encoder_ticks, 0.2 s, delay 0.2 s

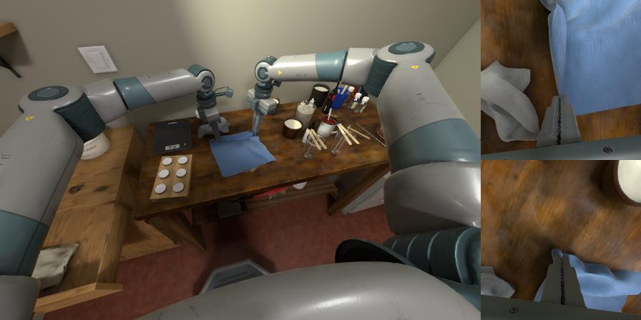R joints 99 37 -109 87 -78 74 -64, 680 -235 191, 0 8 -100, -94 -34 -3, 2. L joints 91 8 -95 74 94 -80 -19, 673 -55 190, 1 -10 -99, -100 -10 0, 2. Torso joints 711. Base. Head -14 50. Camera 132 -21 678, 61 -16 -77, -25 -97 0
3177,2474,812,3034,1155,2890,1322,2,3080,2137,968,2888,3117,1139,1835,2,711,0,0,2048,1884,2621

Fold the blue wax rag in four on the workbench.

3228,2505,802,3110,1170,2908,1367,0,3112,2154,984,2988,3133,1110,1946,0,709,0,0,2048,1884,2619
